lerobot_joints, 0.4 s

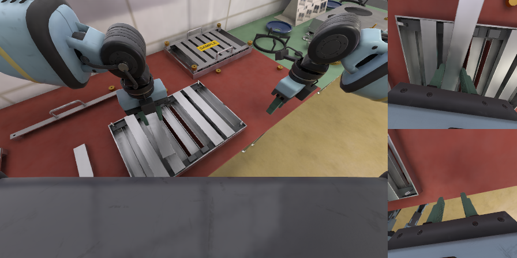R joints 111 56 -77 112 89 -98 20, 473 -277 77, 0 1 -100, 58 -82 -1, 40. L joints 136 34 -106 118 -80 81 108, 425 132 77, -2 4 -100, 46 -89 -4, 36. Torso joints 384. Base. Head 0 60. Camera 189 0 419, 50 0 -87, 0 -100 0
{"right_j1.pos": 111.1, "right_j2.pos": 56.2, "right_j3.pos": -76.9, "right_j4.pos": 112.4, "right_j5.pos": 89.0, "right_j6.pos": -97.6, "right_j7.pos": 20.3, "right_grip.pos": 36, "left_j1.pos": 135.6, "left_j2.pos": 34.5, "left_j3.pos": -105.8, "left_j4.pos": 117.7, "left_j5.pos": -79.7, "left_j6.pos": 80.6, "left_j7.pos": 107.6, "left_grip.pos": 32, "t1.pos": 383.8, "forward.pos": 0.0, "left.pos": 0.0, "turn_left.pos": 0.0, "pan.pos": 0.0, "tilt.pos": 60.0}

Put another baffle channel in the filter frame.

{"right_j1.pos": 111.1, "right_j2.pos": 56.2, "right_j3.pos": -76.9, "right_j4.pos": 112.4, "right_j5.pos": 89.0, "right_j6.pos": -97.6, "right_j7.pos": 20.4, "right_grip.pos": 36, "left_j1.pos": 132.4, "left_j2.pos": 27.4, "left_j3.pos": -105.7, "left_j4.pos": 116.8, "left_j5.pos": -83.2, "left_j6.pos": 76.4, "left_j7.pos": 121.9, "left_grip.pos": 24, "t1.pos": 383.8, "forward.pos": 0.1, "left.pos": 0.0, "turn_left.pos": 0.0, "pan.pos": -0.1, "tilt.pos": 60.0}
